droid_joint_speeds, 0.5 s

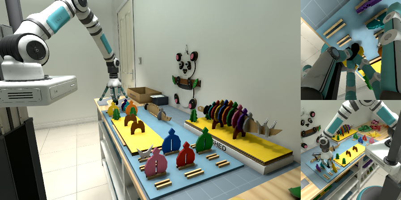R joints -61 41 100 0 39 134, 325 483 120, 0 0 -100, 29 -96 0, 2, tips 0 -8 146, 95 -31 143, 6 8 146, -6 8 147, -96 -31 143. Torso joints 750. Base. Camera 435 -670 371, 12 97 -22, 99 -13 -1

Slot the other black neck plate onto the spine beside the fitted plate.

[0.28, 0.26, -0.54, 0.00, 0.29, -0.28, 0.95, 0.000, 0.000, 0.000, 0.000, 0.000, 0.000, 0.000, 0.000, 0.000, 0.000, 0.000, -0.002, 0.002, 0.002, 0.001, 0.000, 0.000, 0.000, 0.000]
